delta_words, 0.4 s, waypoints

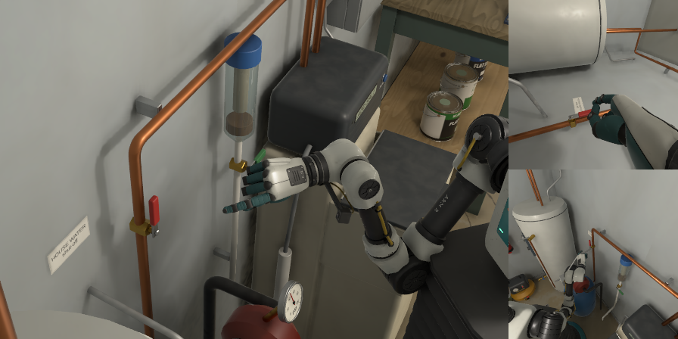R 18 977 971, -88 47 7, -36 -57 -73, 0, tips 33 78 94, 29 110 121, 6 41 64, -10 38 59, -22 37 55. Camera 2138, 3 68 73, 100 -5 0

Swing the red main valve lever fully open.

done
